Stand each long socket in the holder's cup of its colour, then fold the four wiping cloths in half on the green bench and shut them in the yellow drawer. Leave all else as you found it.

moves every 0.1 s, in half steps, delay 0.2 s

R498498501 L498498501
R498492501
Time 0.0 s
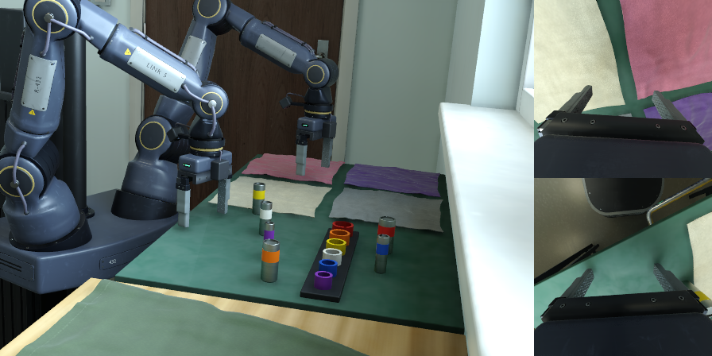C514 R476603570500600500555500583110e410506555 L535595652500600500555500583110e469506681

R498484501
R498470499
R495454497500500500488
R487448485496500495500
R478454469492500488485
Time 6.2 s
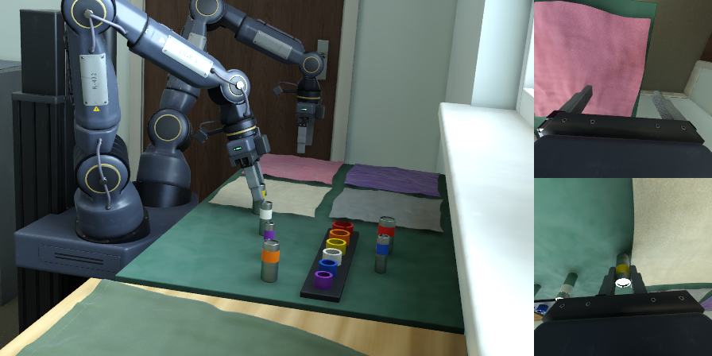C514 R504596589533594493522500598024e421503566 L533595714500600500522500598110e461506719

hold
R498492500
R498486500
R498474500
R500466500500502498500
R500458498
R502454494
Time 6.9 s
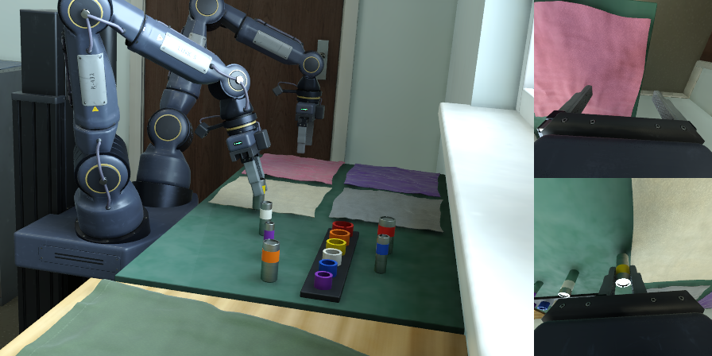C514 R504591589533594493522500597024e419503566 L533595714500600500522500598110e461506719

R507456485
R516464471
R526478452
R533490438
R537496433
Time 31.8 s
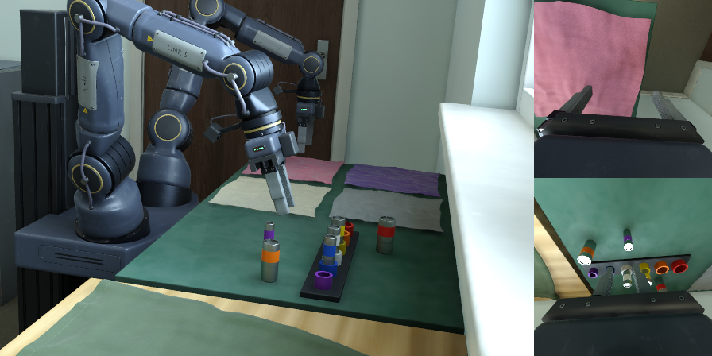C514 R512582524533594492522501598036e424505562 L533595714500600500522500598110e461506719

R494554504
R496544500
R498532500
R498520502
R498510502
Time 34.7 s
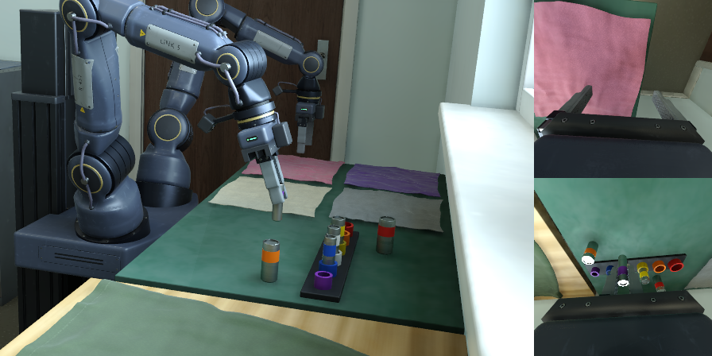C514 R514577519533594492522500597016e428506561 L533595714500600500522500598110e461506719

R537498439
R537500439
R537500441
R535502443
R532506450
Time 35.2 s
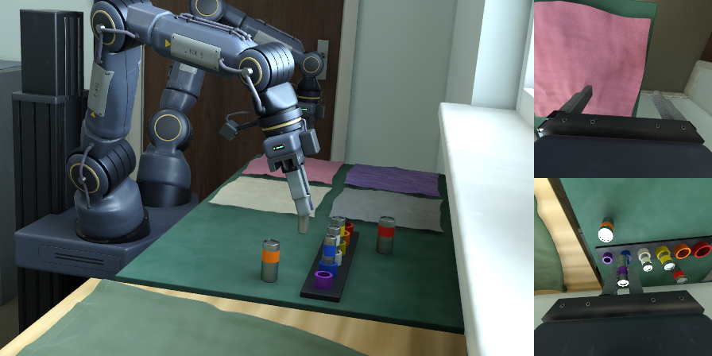C514 R524577503533594492522500597016e443512554 L533595714500600500522500598110e461506719

R521518464
R512530481
R505534492
R500532498
R498526500
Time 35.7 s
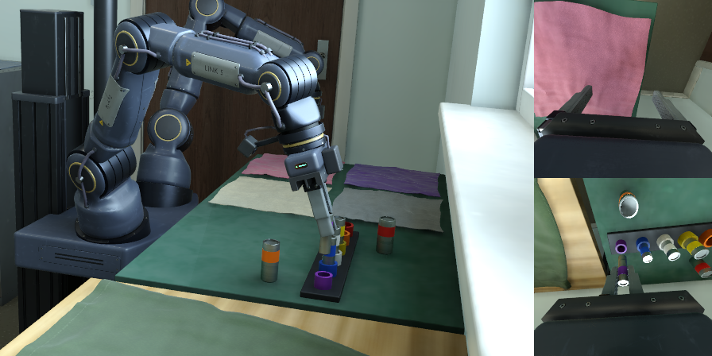C514 R530582493534594492523500597016e451519548 L533595714500600500522500598110e461506719

R498518502
hold
hold
hold
hold
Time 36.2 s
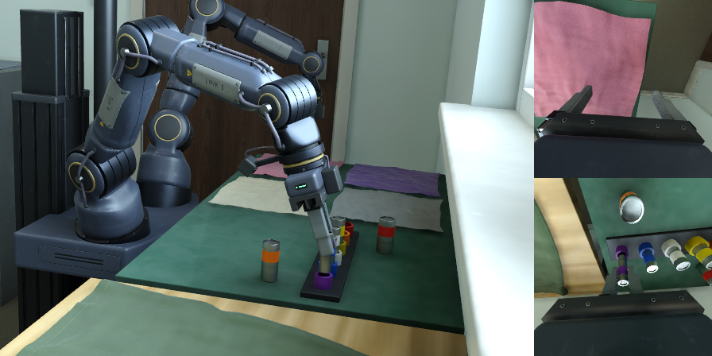C514 R530588493534594492523500597016e452519548 L533595714500600500522500598110e461506719

R498498500
hold
R498500500
R498502500
R496506502502500500500
R496506502
R498506500
R500508500
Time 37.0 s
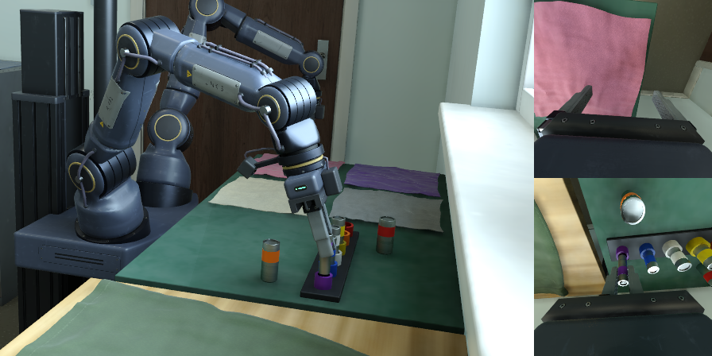C514 R530589493533594493523499597016e452519548 L533595714500600500522500598110e461506719

R500508502
R498506502
R498506502
R498508500
R498508500
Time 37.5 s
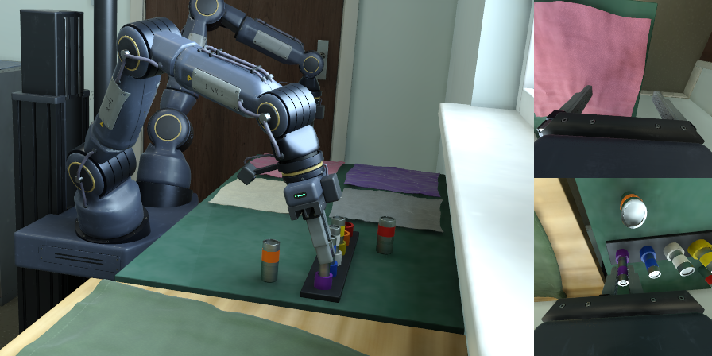C514 R530591493534594493523499597016e452520547 L533595714500600500522500598110e461506719

R498506500
R498504502
R498504502
hold
hold
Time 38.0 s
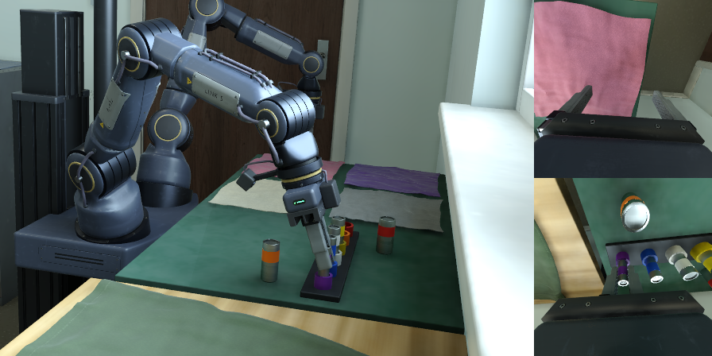C514 R530593493534594493523499597016e452520547 L533595714500600500522500598110e461506719

R498500500500500500514
hold
hold
hold
hold
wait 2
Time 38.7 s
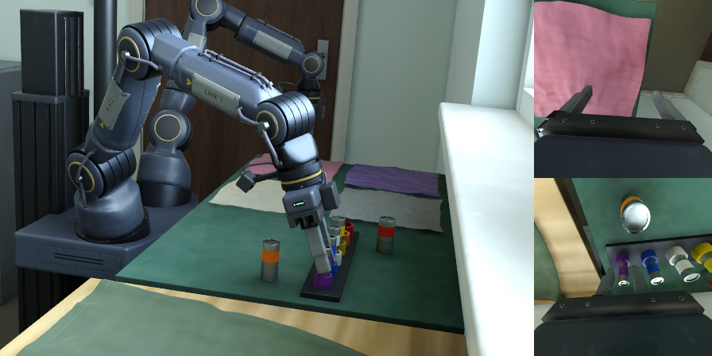C514 R530594493534594493523499597030e452520547 L533595714500600500522500598110e461506719

hold
R500490502
R500480502
R498466502
R498458502498500500500
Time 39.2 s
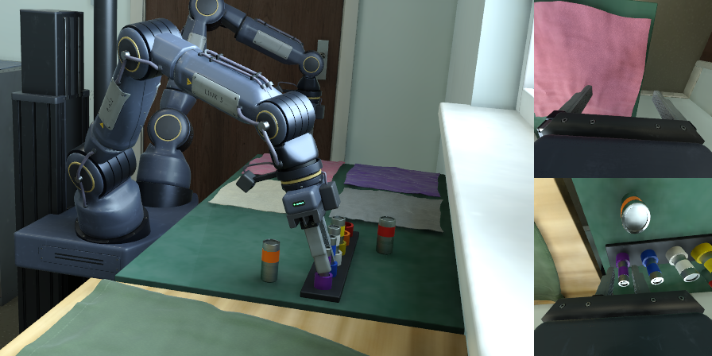C514 R530593493533594493523499597030e452520547 L533595714500600500522500598110e461506719

R494450504
R485450509500498500506
R467464515
R450482524500500500511
R440494527
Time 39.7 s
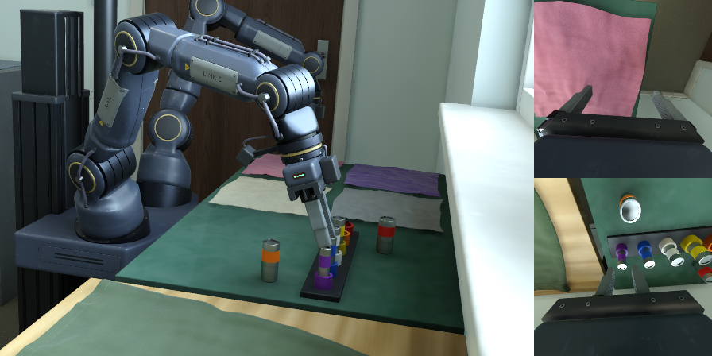C514 R528581494534594493522500598031e448516550 L533595714500600500522500598110e461506719

R437500531500500500506
R442508528
R450516524
R465534515
R481550509
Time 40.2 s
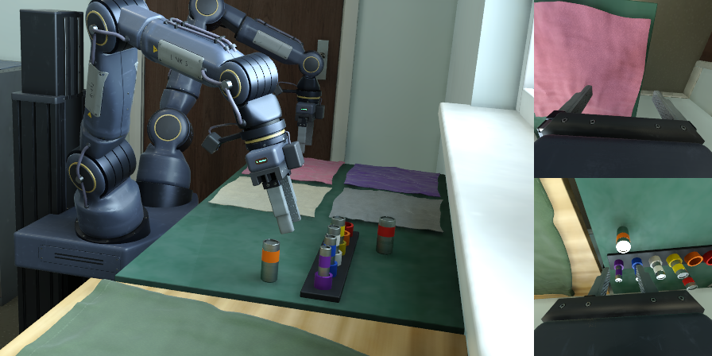C514 R513582501534594492522500598047e434509556 L533595714500600500522500598110e461506719

R494554504
R498546502
R498532500
R498522500
hold
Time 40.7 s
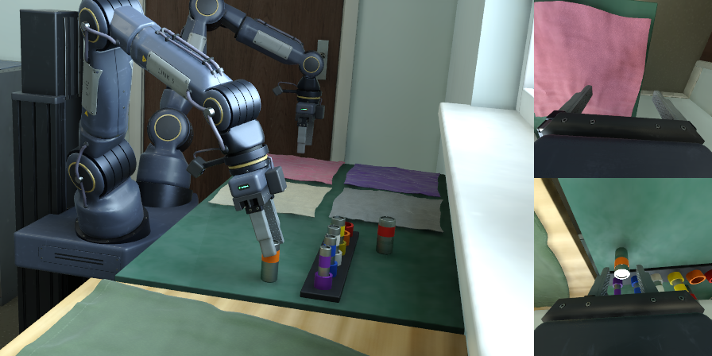C514 R510594503533594492522500598047e435510554 L533595714500600500522500598110e461506719

R498502502
hold
hold
R498498500500500500468
hold
hold
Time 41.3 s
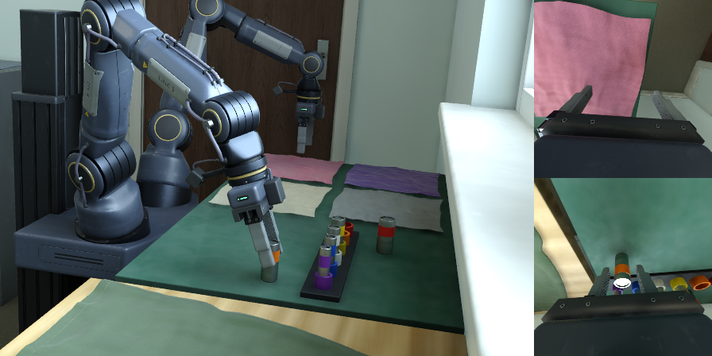C514 R510596503533594492522500598047e435510554 L533595714500600500522500598110e461506719

hold
hold
R500498502
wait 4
R498492500
R498484500
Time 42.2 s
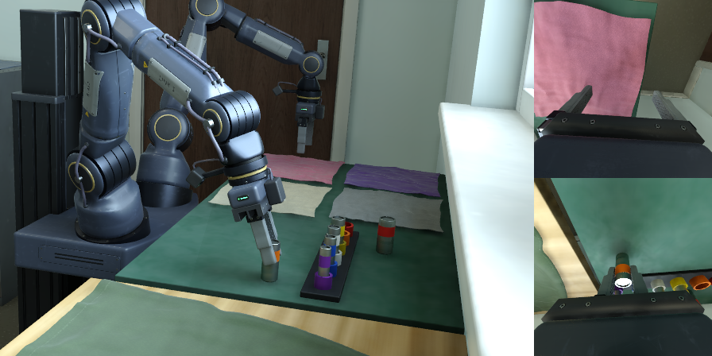C514 R510596503533594492522500598026e435510554 L533595714500600500522500598110e461506719

R498474502
R498464502
R500456502
R502452504
R507458519
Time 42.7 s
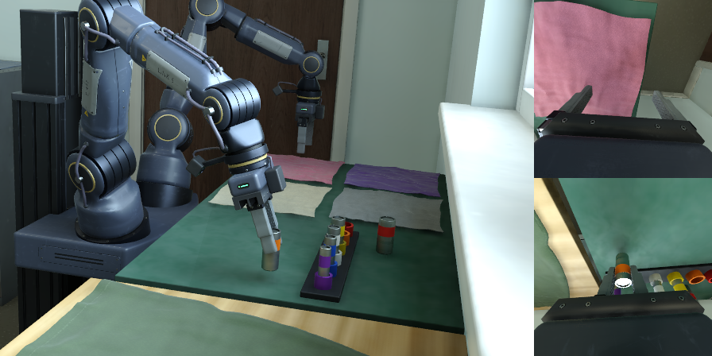C514 R510589503533594492522500598026e433509555 L533595714500600500522500598110e461506719

R513466535
R520480554
R525492564
R529498568
R529498570
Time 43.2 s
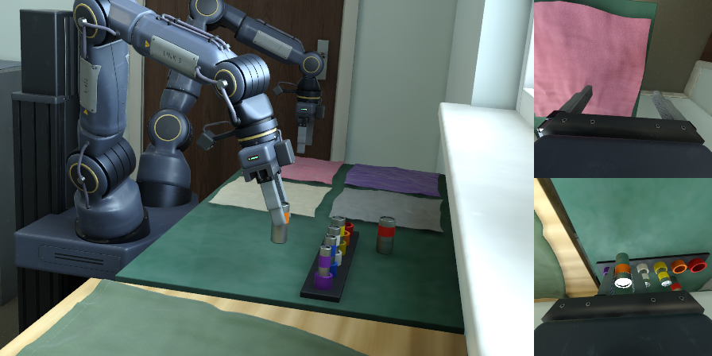C514 R514582513533594492522500598026e431507559 L533595714500600500522500598110e461506719

R529498568
R529498568
R527500568
R529498566
R533498563
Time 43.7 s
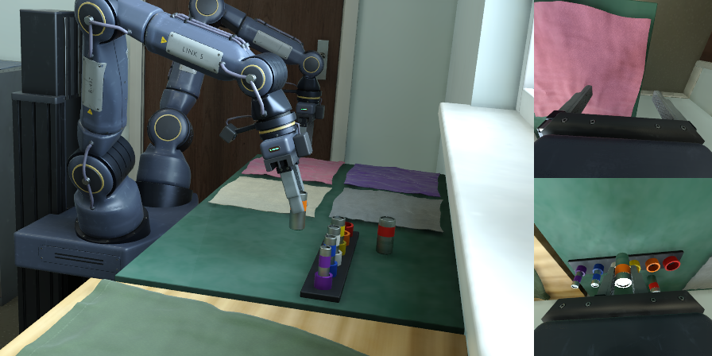C514 R522582531533594492522500598026e431506561 L533595714500600500522500598110e461506719

R538498553
R547498536
R557498520
R556500508
R548504504
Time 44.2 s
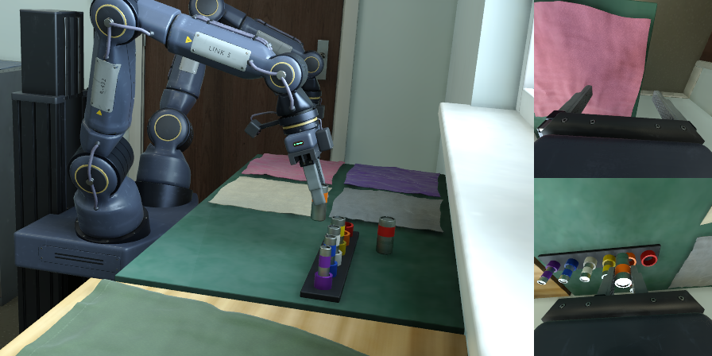C514 R534582543533594492522500598026e440507563 L533595714500600500522500598110e461506719

R528512502
R512520501
R502520500
R500514500
R498506500
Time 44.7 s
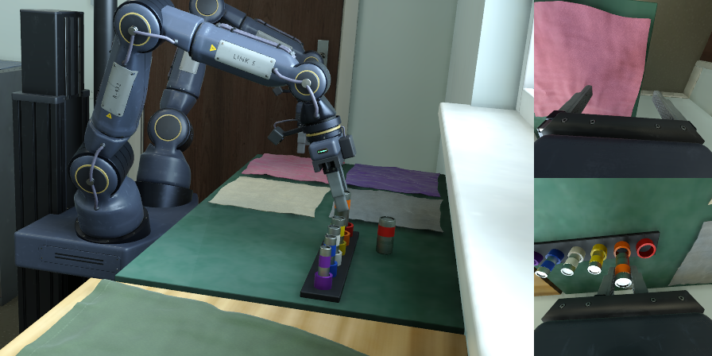C514 R541586544533594492522500598026e448510562 L533595714500600500522500598110e461506719

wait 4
R498498500
R498500500
R498504500
R498506500
R498506500
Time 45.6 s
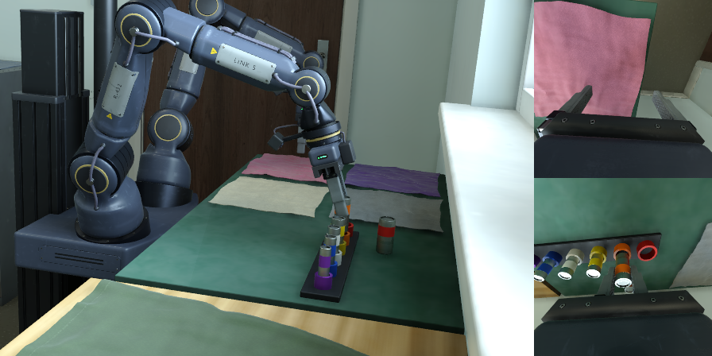C514 R541588544533594492522500598026e448510562 L533595714500600500522500598110e461506719

R496506500
R496508500500502500500
R498506500
R500508500
R498508500
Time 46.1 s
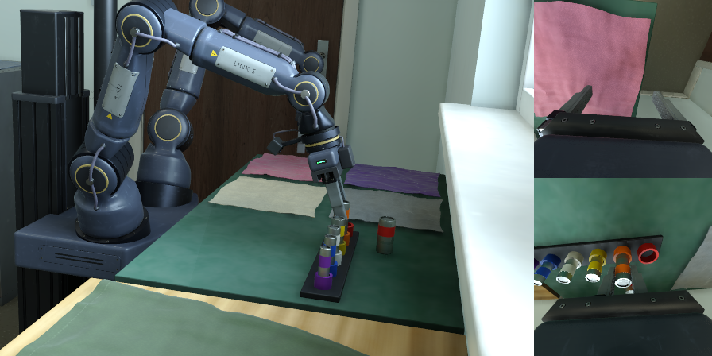C514 R541590544533594492523500597026e449510562 L533595714500600500522500598110e461506719

R498508500
R498506500
R498506500
R498504500
hold
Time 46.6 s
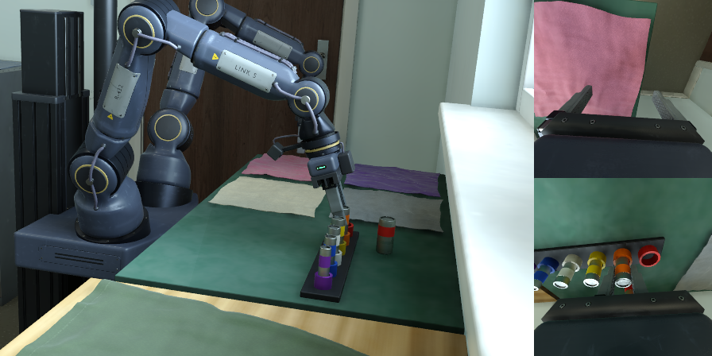C514 R541593544533594492523500597026e449510562 L533595714500600500522500598110e461506719

R498500500
hold
hold
R498498500500500500514
hold
hold
